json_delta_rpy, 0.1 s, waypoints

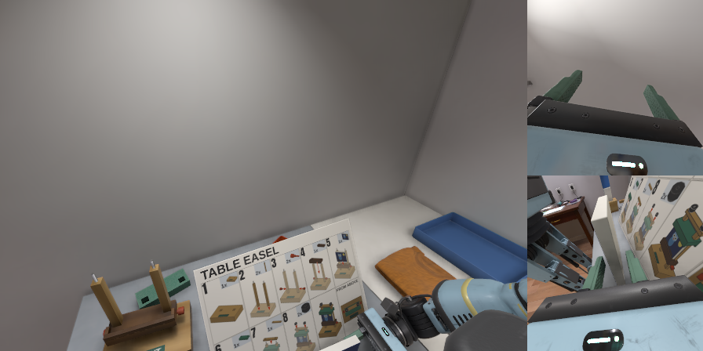R 274 -312 53, 9 96 -25, 100 -9 0, 38. L 579 284 776, 93 -37 -4, 26 70 -66, 110. Base. Camera 119 -37 655, 81 -36 -46, -41 -91 0

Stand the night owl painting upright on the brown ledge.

{"right": {"position": {"x": 0.0, "y": -0.7, "z": 0.0}, "rotation": {"roll": 0.0, "pitch": -0.1, "yaw": -0.3}, "grip": 0.30}, "left": {"position": {"x": 1.3, "y": 0.2, "z": -0.2}, "rotation": {"roll": 0.3, "pitch": -0.1, "yaw": 0.2}}}
